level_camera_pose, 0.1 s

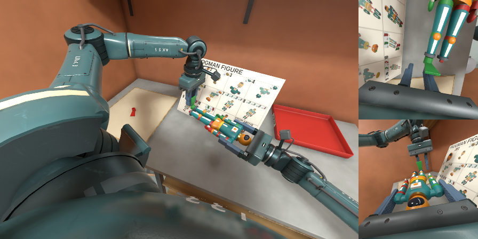R 179 370 323, -75 -6 66, 66 -1 75, 102. L 50 351 479, 0 100 1, -65 1 -76, 26. Base. Head 47 44. Camera 526, 0 69 72, 100 0 0
R545592331425494566566499575102 L513588370500600501435501424026 B500500500 E500500

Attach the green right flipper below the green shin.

R545592331425494566566499575092 L514588368500600501435501424026
